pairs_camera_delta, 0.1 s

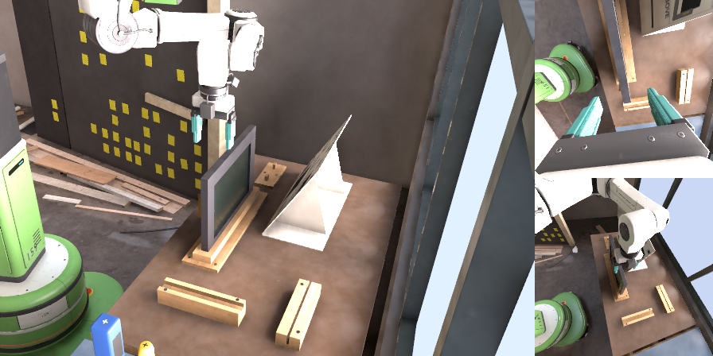R -139 -98 1337, -5 86 51, 95 21 -25, 80. Base. Camera 970, 6 -86 -51

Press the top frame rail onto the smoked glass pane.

position x=-2 y=+1 z=-7 rotation rx=-0.2 ry=+0.0 rz=+0.1 | base forward=+0 left=+0 turn_left=+0.0
